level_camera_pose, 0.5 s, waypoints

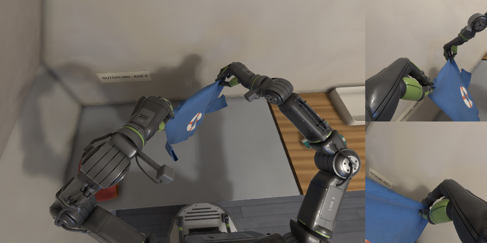R 149 534 465, -52 80 29, -34 -51 79, 0, tips 16 35 125, 22 50 126, 7 49 127, -12 47 121, -28 49 109. L -39 423 242, 22 86 46, -36 51 -78, 0, tips 15 -39 125, 23 -50 126, 7 -48 126, -13 -47 122, -27 -49 109. Base. Camera 920, 0 89 46, 100 0 0
R537634366448580529466449579000t500500500i500500500m500500500r500500500l500500500 L490606310522586546464551422000t500500500i500500500m500500500r500500500l500500500 B500500500

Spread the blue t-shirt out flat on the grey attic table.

R520631370452578540461440570000t504538481i496480490m497487493l500501500 L489608303512586549479551416000t504465482i496520490m498511494
